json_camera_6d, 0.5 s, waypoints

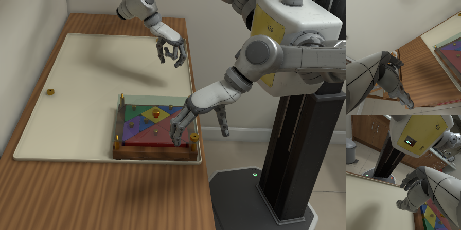R -10 -194 1468, -6 82 56, 94 24 -25, 37, tips 14 24 134, 25 77 135, 7 78 135, -11 43 71. L 64 41 961, -6 82 57, 97 -8 23, 104, tips 9 10 133, 25 -112 135, 6 -113 135, -11 -113 131. Base. Camera 810, 6 -82 -57
{"right": {"position": [-0.010, -0.194, 1.468], "rotation": [0.340, -0.515, 0.787, 0.939, 0.237, -0.251], "gripper": 0.037, "thumb": [0.014, 0.024, 0.134], "index": [0.025, 0.077, 0.135], "middle": [0.007, 0.078, 0.135], "ring": [-0.011, 0.043, 0.071]}, "left": {"position": [0.064, 0.041, 0.961], "rotation": [-0.235, -0.569, 0.788, 0.970, -0.083, 0.229], "gripper": 0.104, "thumb": [0.009, 0.010, 0.133], "index": [0.025, -0.112, 0.135], "middle": [0.006, -0.113, 0.135], "ring": [-0.011, -0.113, 0.131]}, "base": [0.000, 0.000, 0.000]}

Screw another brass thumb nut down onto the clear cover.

{"right": {"position": [-0.030, -0.305, 1.625], "rotation": [0.198, -0.550, 0.811, 0.979, 0.153, -0.135], "gripper": 0.037, "thumb": [0.014, 0.024, 0.134], "index": [0.025, 0.078, 0.135], "middle": [0.007, 0.078, 0.135], "ring": [-0.011, 0.043, 0.071]}, "left": {"position": [0.064, 0.040, 0.961], "rotation": [-0.235, -0.567, 0.790, 0.970, -0.083, 0.229], "gripper": 0.104, "thumb": [0.009, 0.010, 0.133], "index": [0.025, -0.112, 0.135], "middle": [0.006, -0.113, 0.135], "ring": [-0.011, -0.113, 0.131]}, "base": [0.000, 0.000, 0.000]}
